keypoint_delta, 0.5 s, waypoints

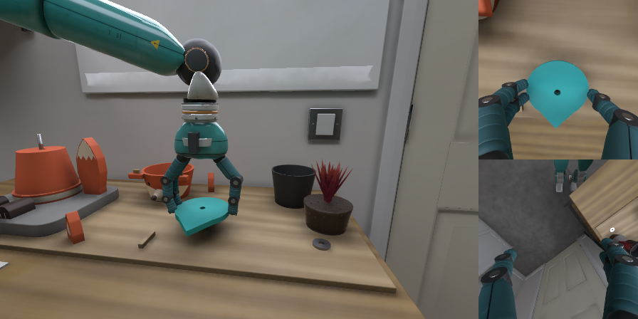R 316 -181 26, 0 100 0, -69 0 72, 126, tips 0 -75 146, 12 74 147, -12 74 147. L -65 168 373, -1 100 0, 99 1 -16, 90, tips 0 54 146, 12 -53 147, -12 -53 147. Base. Head 46 13. Camera 226, 0 22 97, 100 0 0

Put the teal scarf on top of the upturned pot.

R500500500 L351406545485500502515500498t500493501i500506501m500505501 B500500500 E499500
